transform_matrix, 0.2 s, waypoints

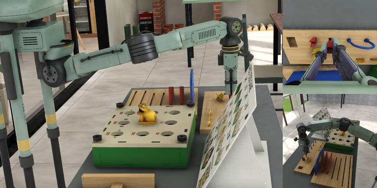R 860 129 76, 0 1 -100, 2 -100 -1, 11. Base. Camera 876 -1640 611, -20 94 -29, 98 18 -7
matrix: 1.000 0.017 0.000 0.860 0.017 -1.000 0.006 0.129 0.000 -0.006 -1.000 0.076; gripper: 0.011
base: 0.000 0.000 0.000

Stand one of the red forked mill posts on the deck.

matrix: 1.000 0.011 0.004 0.845 0.011 -1.000 0.000 0.111 0.004 0.000 -1.000 0.093; gripper: 0.000
base: -0.001 0.000 0.000
